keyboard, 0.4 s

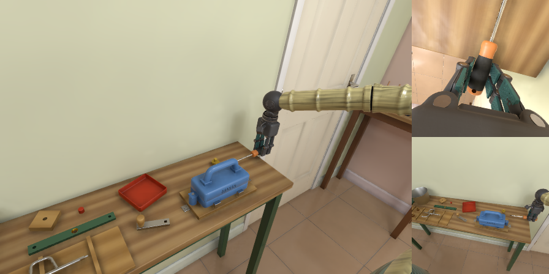R 298 609 893, 0 100 0, -55 0 84, 34. Base. Camera 1514, 4 53 84, 100 -7 0

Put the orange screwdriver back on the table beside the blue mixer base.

> r33 s26 e8 x34
